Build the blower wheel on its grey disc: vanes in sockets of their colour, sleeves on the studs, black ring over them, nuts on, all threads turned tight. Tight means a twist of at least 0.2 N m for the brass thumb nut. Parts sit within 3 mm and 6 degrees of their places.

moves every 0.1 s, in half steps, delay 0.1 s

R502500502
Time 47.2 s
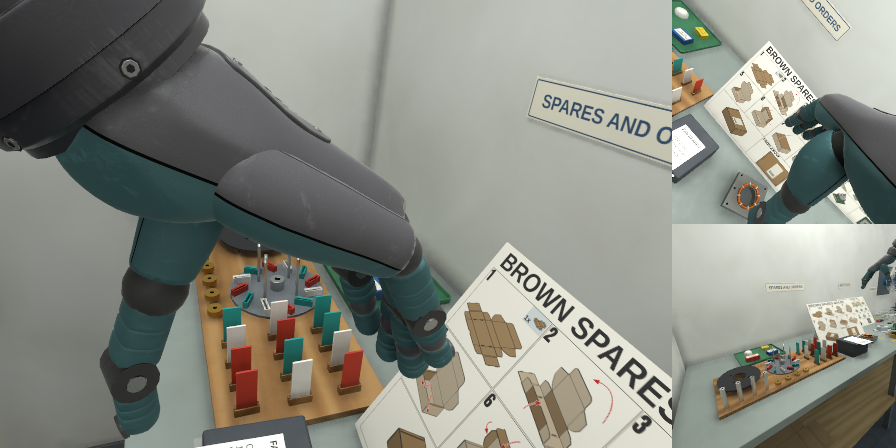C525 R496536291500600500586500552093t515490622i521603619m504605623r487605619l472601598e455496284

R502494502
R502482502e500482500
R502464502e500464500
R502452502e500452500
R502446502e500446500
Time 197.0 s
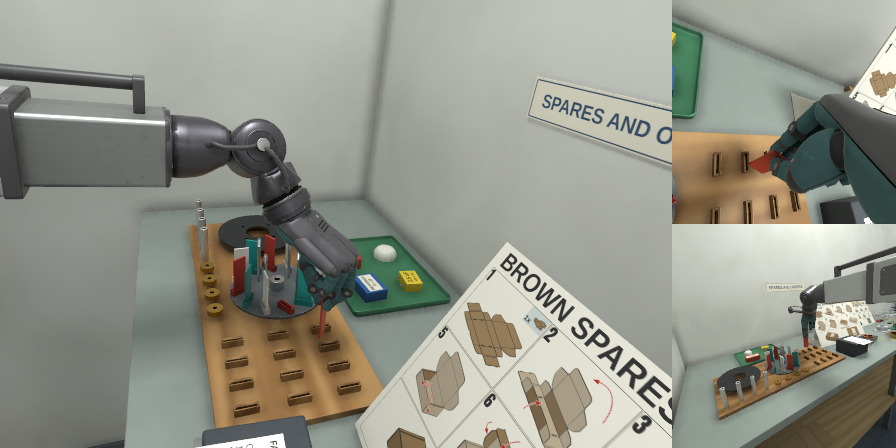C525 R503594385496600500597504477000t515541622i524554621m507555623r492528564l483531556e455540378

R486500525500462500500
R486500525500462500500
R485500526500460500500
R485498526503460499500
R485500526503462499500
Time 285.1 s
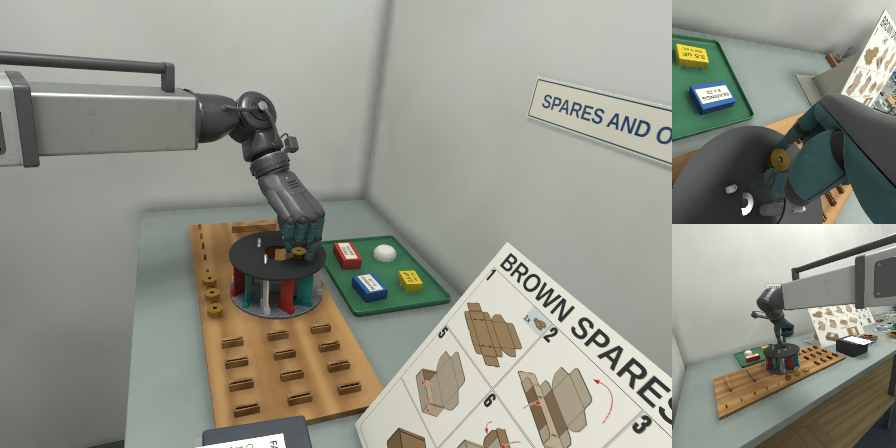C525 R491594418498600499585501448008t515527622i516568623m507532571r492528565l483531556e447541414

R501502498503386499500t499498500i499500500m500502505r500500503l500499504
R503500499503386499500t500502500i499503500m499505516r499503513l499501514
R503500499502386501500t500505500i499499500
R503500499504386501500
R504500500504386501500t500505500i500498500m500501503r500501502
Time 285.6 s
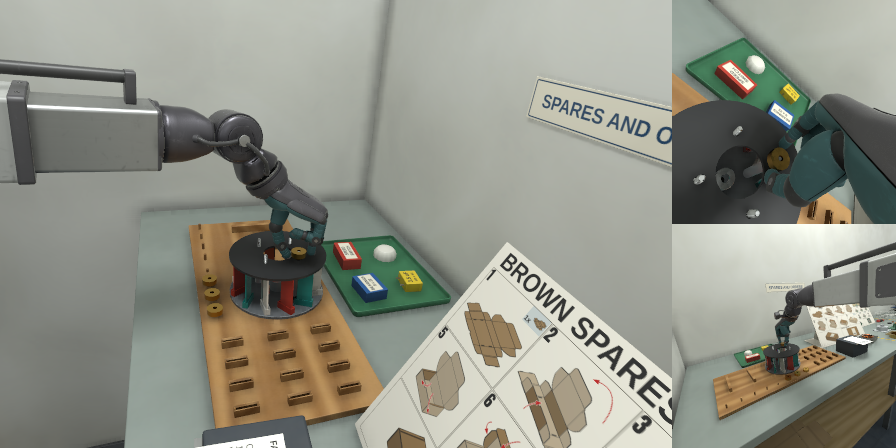C525 R491594418499600498589502546010t515527622i515571623m506535584r491530576l482531567e447541390

R504498500504384501500t500499500i500498500
R504498501503384503500i500498500
R504498501503400503500i500498500
R504500501503476503500i500497500
R502500501503558503500i500497500
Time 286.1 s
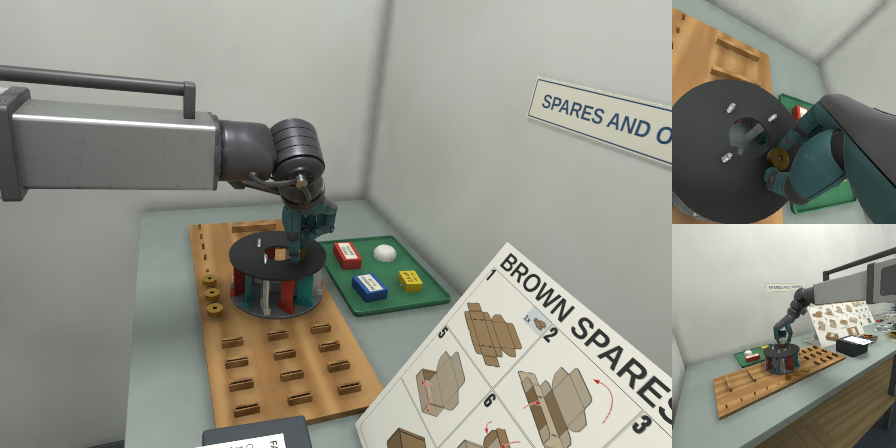C525 R491594418500600499517501599009t516528622i515568623m506536587r491532578l482532570e469541381

R498500499501604503500i500497500
R500500500500616500500t500503499i500498500
R502500501500616500500t501508498i501493499m500499498r500499497l501500499
R502498501501616498500t501513496i502488497m500498496r500499496l501499496
R502498501501616498500t502513496i502486497m500498496r500499496l502499496
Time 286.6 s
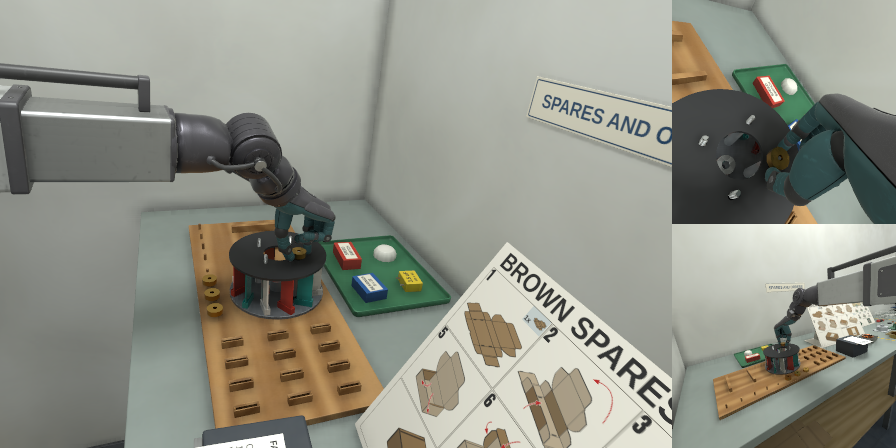C525 R491594418499600499570502571008t515528622i515566623m506536587r491531578l482532570e451541386

R502498501501616498500t502513496m500498496r500499496l502499496
R502498501500618500500m501498496r500499496l501500496
R502498501498618499500m501499496r500499496l501499496
R502498501498618499500m500499496r500499496l501499496
R503498499498618499500m500499496r500499496l501500496
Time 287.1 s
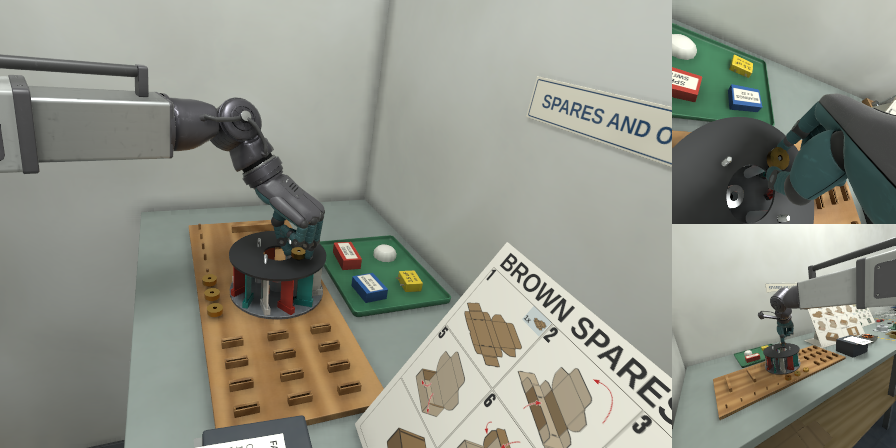C525 R491594418499600501594501467004t514530622i516565623m507533580r492530572l483531563e445541408

R503498499497618501500t503513496m500499496r500499496
R502498501497616501500m500499496r500499496
R502498501499616502500m500499496r500500496l500500498
R502498501499610502500
R502498501499572504500m500500497r500500496
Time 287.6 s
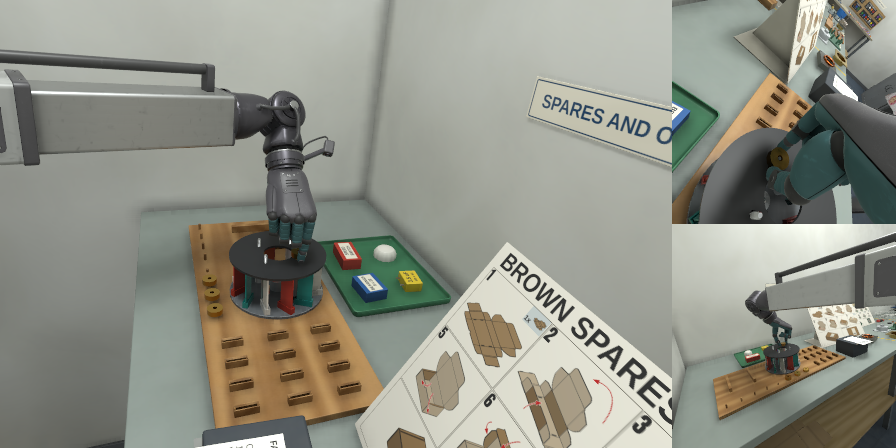C525 R491594418500600501521501402004t514530622i516565623m507532574r492528567l484531558e462542428

R503498499499530504500
R503498499
Rt503509497i501491498m500501498r500501497
R503498499500492500500t502505499i500495499m500500499r500500498
R503498499500454500500t501502500i500498500m500500501r500500499
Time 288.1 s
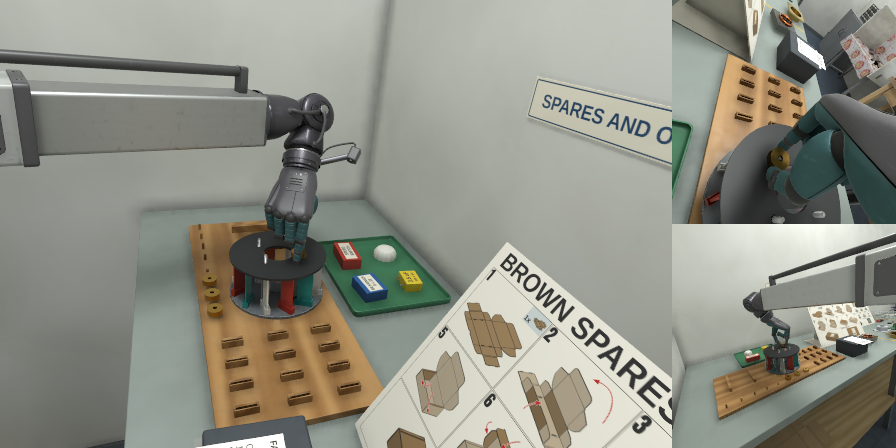C525 R491594418499600500489500401004t514530622i516565623m507532571r492528565l484531556e471542430

R501498498500414500500t500499500i501500500r500500501
R501498498500392500500
R500500500500386500500i501500500
R500500500501384498500t499500500i499501500
R501500498501384498500t499497500i499503500
